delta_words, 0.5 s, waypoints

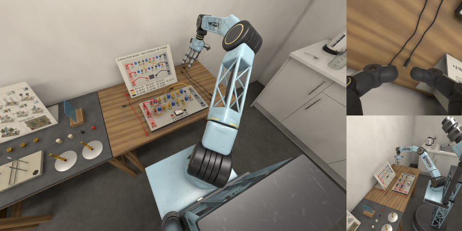R 166 639 992, -14 99 0, -58 -8 -81, 18, tips 0 -22 158, 30 123 159, 0 19 160, -30 124 158. Base. Camera 788, 0 83 56, 100 0 0

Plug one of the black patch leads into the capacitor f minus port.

R left 42 down 67 away 88 tipaway 3 cw 23 tipleft 2 open 1t500500500i500502498m500501500r500502498 B500500500
